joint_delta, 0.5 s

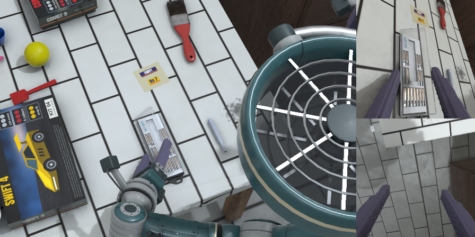R joints 92 6 -74 79 -91 105 -1, 348 0 225, 1 2 -100, 96 -26 0, 80. L joints 18 22 54 65 56 -94 144, 376 381 38, 68 -50 -54, -1 -75 67, 48. Torso joints 304. Camera -54 560 1058, 42 -22 -88, -39 -92 4

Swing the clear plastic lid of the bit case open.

R500499500499500500500500 L548563512329525489474495
